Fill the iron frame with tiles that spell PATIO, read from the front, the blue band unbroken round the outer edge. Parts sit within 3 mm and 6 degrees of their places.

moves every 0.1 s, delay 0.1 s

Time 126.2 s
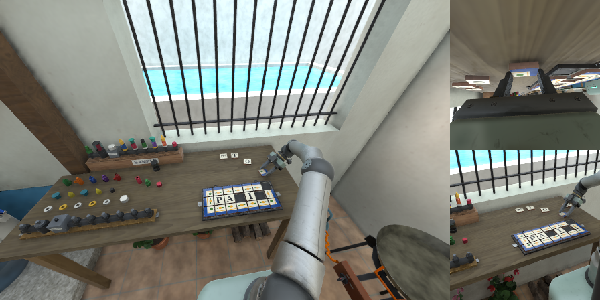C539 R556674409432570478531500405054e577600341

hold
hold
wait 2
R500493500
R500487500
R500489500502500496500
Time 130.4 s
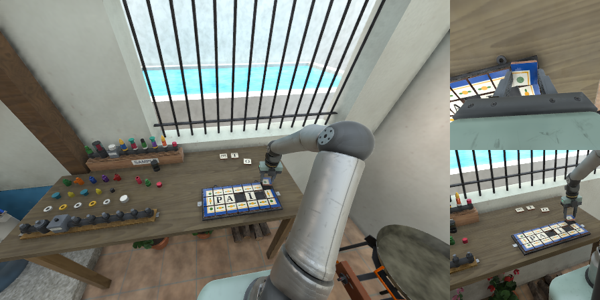C539 R555669386500600501600500506049e564551317

R500505495499491500500
hold
hold
hold
R500504500
R500507500
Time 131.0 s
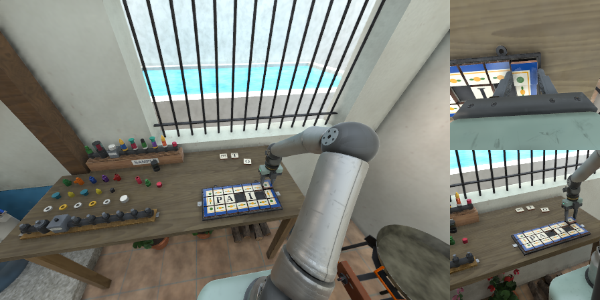C539 R555670385500600500599500514049e565552318

R500507500
R500505500500499500500
hold
R500501500500500500510
R500500500501500500505
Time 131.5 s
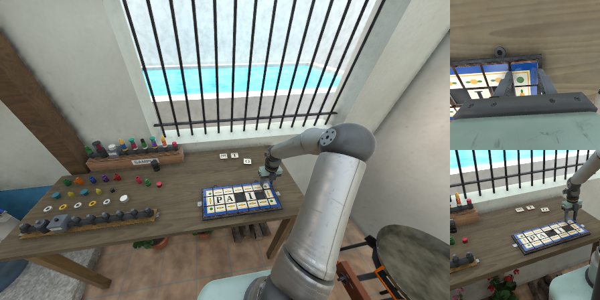C539 R555673385500600500599500515050e565553319

hold
R499500500500500500500
hold
R500500500
hold
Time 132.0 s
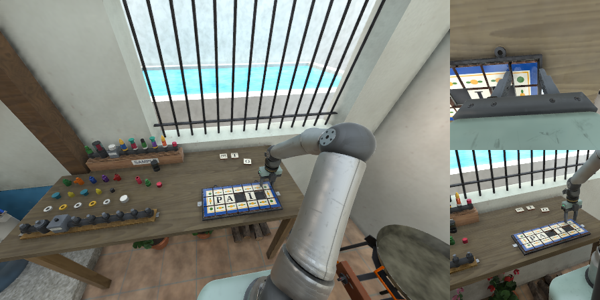C539 R555673385500600501599500515054e565553319

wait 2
R497496505
R492491513501501500512
R482488528502501500500
R474489541503501500500e490513519
R468492551503502501500
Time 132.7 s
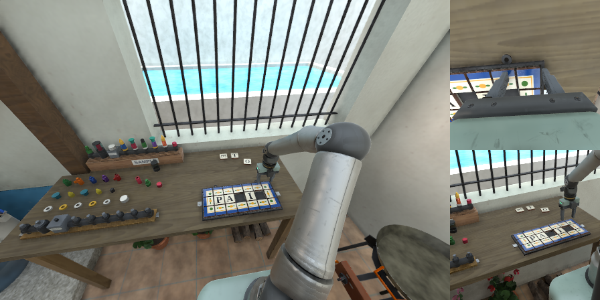C539 R550669394500600503599500514066e562556323

R466495556504502501500
R463497558504502500500
R463499558504502500500
R464502558505502500500
R465505557505502500500
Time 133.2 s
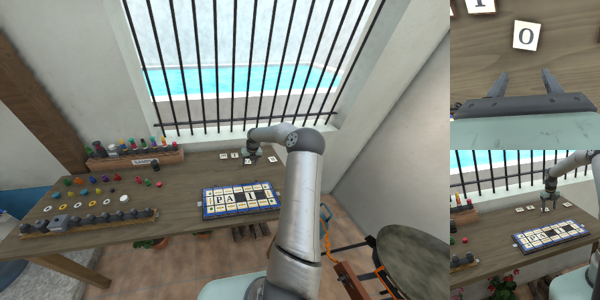C539 R533667421499600508599500510066e552568337

R467506554504502500500
R470508550504502500500
R477511538
R485513524503501500500
R494509512
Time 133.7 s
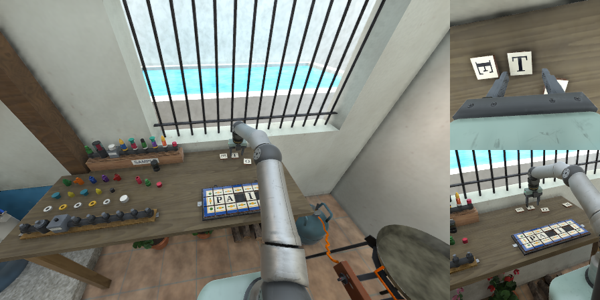C539 R515671449499599514600500507066e531598354

R499503504
hold
R500501500
hold
hold
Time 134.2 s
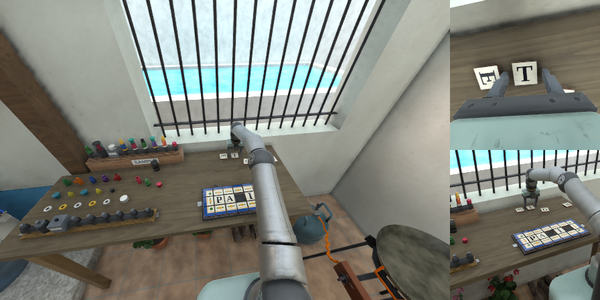C539 R514673451499599516600500506066e531600354

R500503500
R500505500
R500505500
hold
R500501500
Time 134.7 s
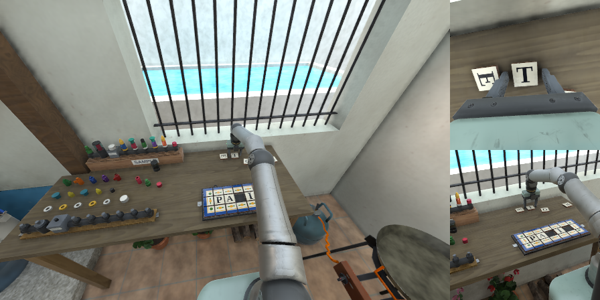C539 R514675451499599516600500506066e531600354

R500500500500500500472
hold
R500500500
hold
R500498499
R500490494
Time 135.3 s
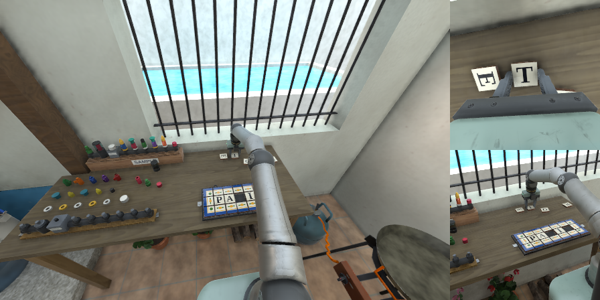C539 R514675451499599516600500506049e531600354

R501482487500499500500
R502483473e521456486
R501489461
R501492449500499501500
R501494441499498500500
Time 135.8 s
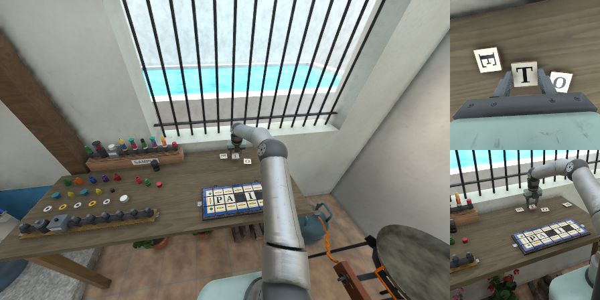C539 R515668437499599517600500507049e540575344

R502496437499498500500
R502498437499498500500
R502499437e508462467
R502500437499498500500
R502501437
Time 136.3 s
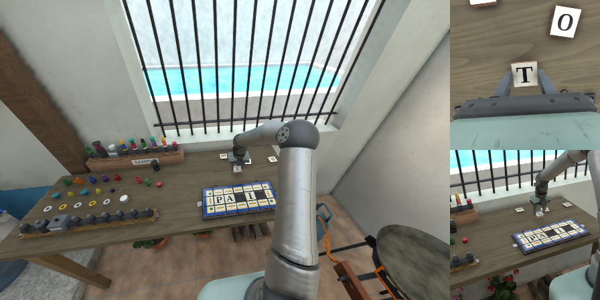C539 R515666407499599517599499510049e544555329

R501502437499498500500
R501503440
R502504443499499500500
R502506455499499500500
R501508471499499500500
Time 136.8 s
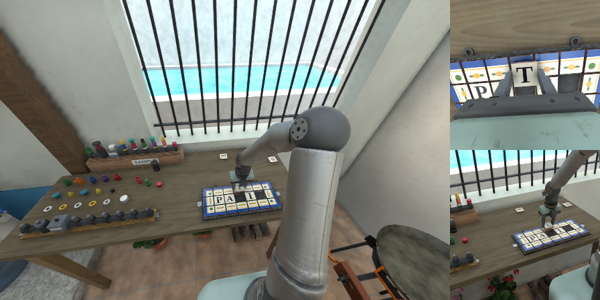C539 R516668371498599517599500513049e541539310

R500506485
hold
hold
hold
R500504501
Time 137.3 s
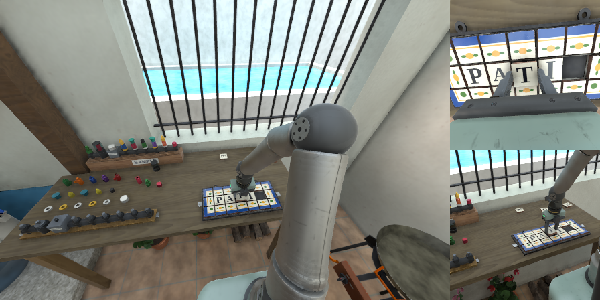C539 R516670365498599516599500514049e540538309

R500507501
R500507500
R499504500
R500502500
R500501501500500500510
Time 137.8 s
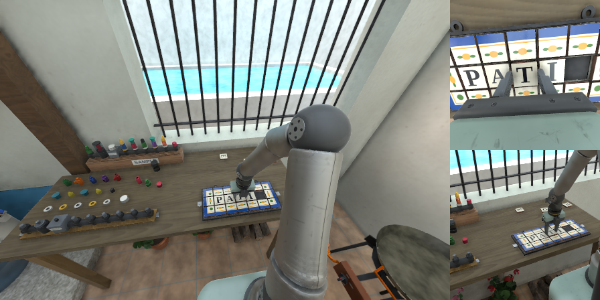C539 R516673366498599516599500514049e539540311

R500500500500500500505
hold
hold
hold
hold
R502495508499495500512
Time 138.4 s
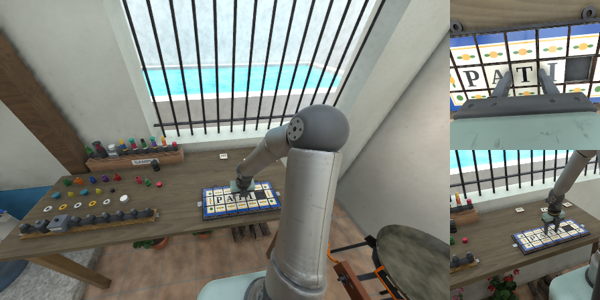C539 R516673366498599516599500514054e539540311

R504490518499490500500
R509491533498483499500e530514512
R511493546497475499500e537525523
R514496555497470499500e536533529
R514497557497469499500e530538532
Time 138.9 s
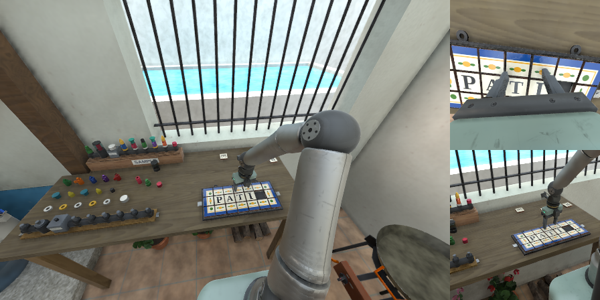C539 R520668382495599511590500544066e555550319

R514499558497468498500e523543534
R515501559498468497500e515545534
R516503559499468497500
R515504559499468497500
R514505557499470496500
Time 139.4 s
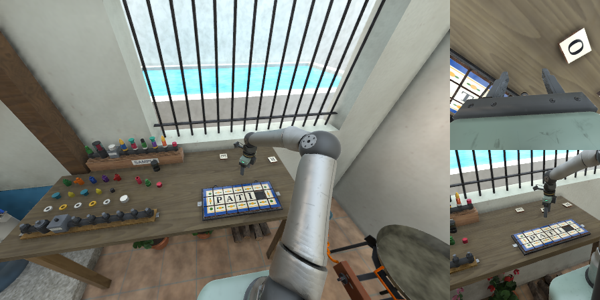C539 R529669414495600502549501587066e562575338

R513507553500472496500
R510510539501479497500
R506511524501487498500
R502506512501494499500
hold
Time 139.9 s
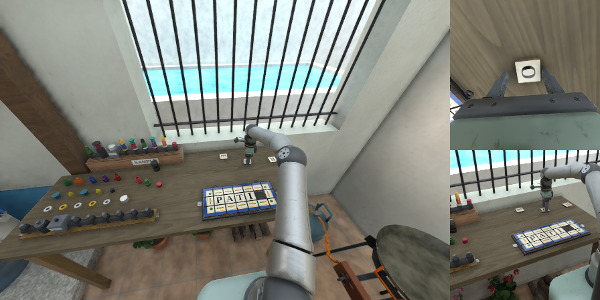C539 R535673435499600499512501599066e554594349

hold
hold
R500503501
R500505500
R499505500
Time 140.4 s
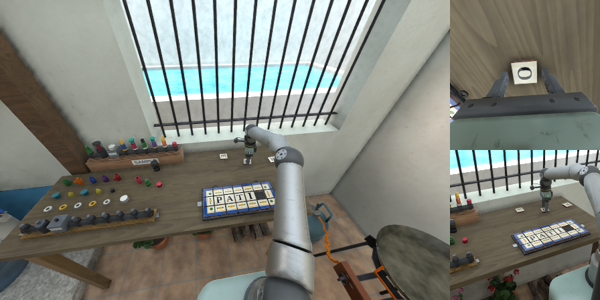C539 R535674435500600500512500599066e554595349

hold
hold
R500500500500500500472
hold
hold
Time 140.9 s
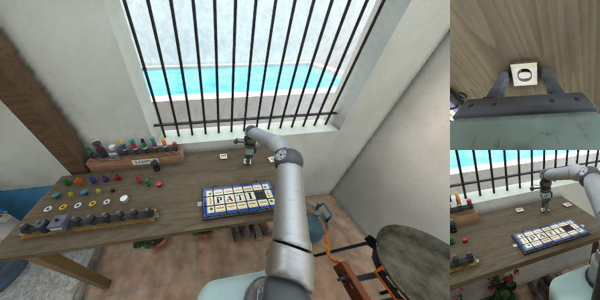C539 R535675435500600500512500599049e554595349

hold
R500499499
R501491496500504500500
R501482492500510500500
R502483485500519500500
R503489478500528500500e513473486
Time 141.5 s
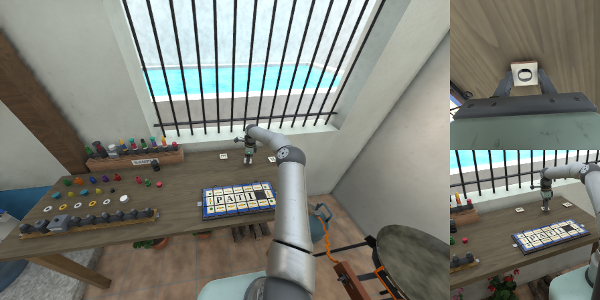C539 R535670433500600501523500597049e556588346

R504493471500537500500e514469482
R505494465499543500500
R506496463499546500500
R506497463500547500500
R505498463500547500500
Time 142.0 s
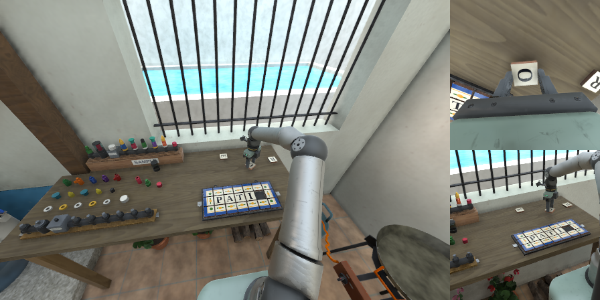C539 R538667415500600501583499555049e560568335

R505498462499547500500
R505499463499547500500e493472478
R505499463500547500500
R506500463500547500500
R505500463499547500500
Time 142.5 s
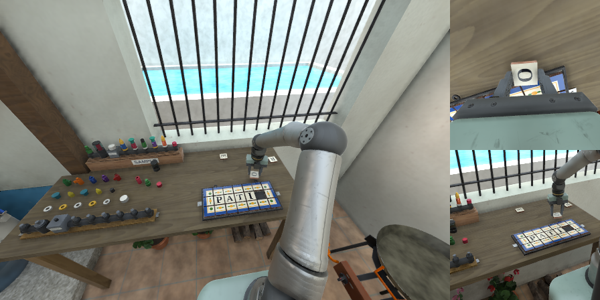C539 R540667397501600501598500478049e556555325

R505502463499547500500
R505502463500546500500
R505503465500544500500e489483483
R505504468500541500500
R504505476499530500500
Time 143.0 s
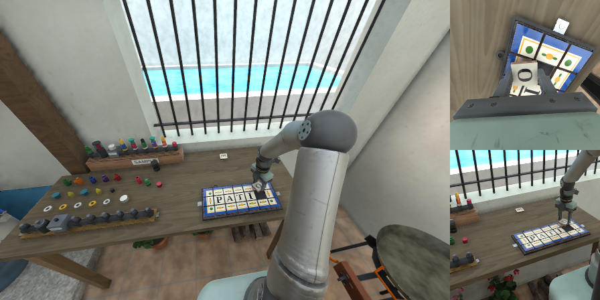C539 R543668375501600500538500408049e547542313

R501505485499519500500
R501504494500509500500
hold
R500500500
hold
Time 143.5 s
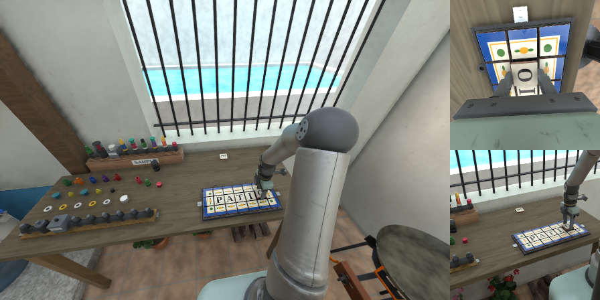C539 R544670369500600500514500401049e545541312

R500501500
R500504499
R500507499
R500506500
R500505500
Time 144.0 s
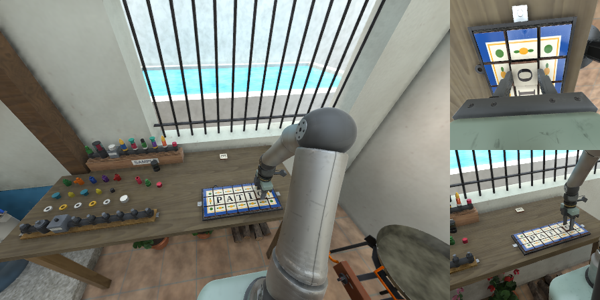C539 R544672369500600500514500401049e545542314

hold
R500501500500500500510
R500500500500500500505
hold
hold
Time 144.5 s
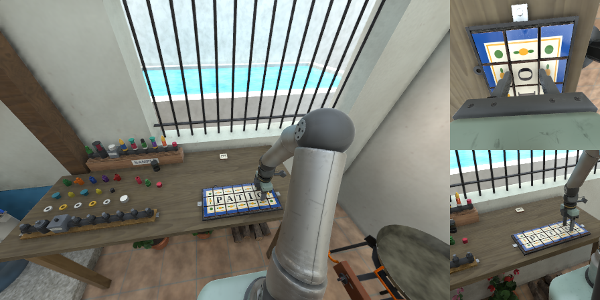C539 R544673369500600500514500401054e545543314

hold
hold
R500491500
R500482500500500500540
R498479500500500500540
R495478500500500500540
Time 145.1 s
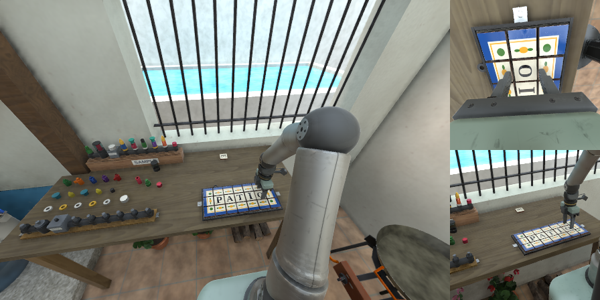C539 R543667369500600500514500401084e544540310

R491465499500500500516
R488450498
R487443498
R487446498
R489459498
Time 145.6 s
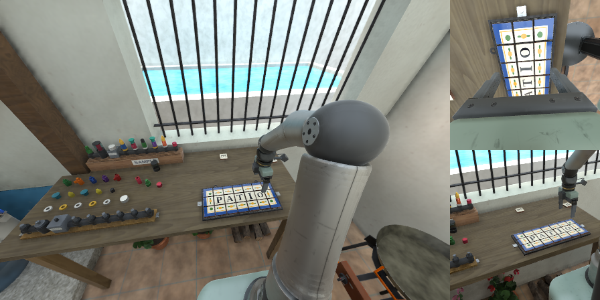C539 R537642368501600500514500401100e538531294

R493475499
R498489500
R500497500
hold
hold
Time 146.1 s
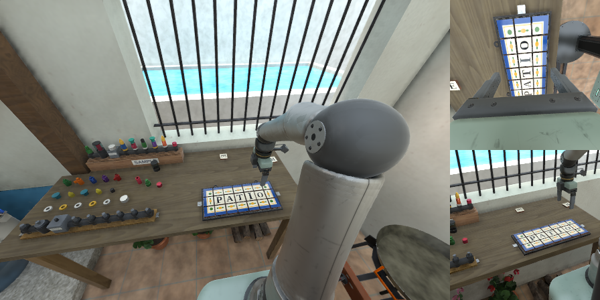C539 R535635368500600500514500401100e536530290

R500500500
hold
hold
hold
hold
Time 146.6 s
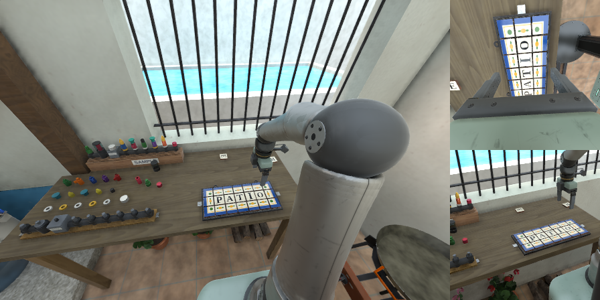C539 R535635368500600500514500401100e536530290

hold
hold
hold
hold
hold
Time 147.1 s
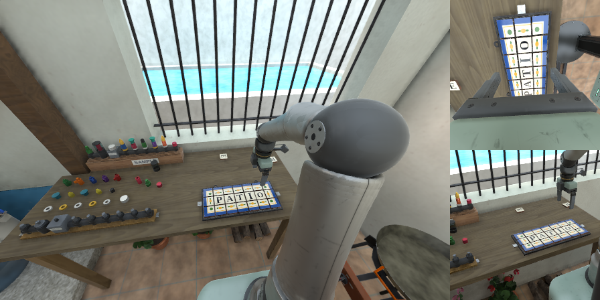C539 R535635368500600500514500401100e536530290

done
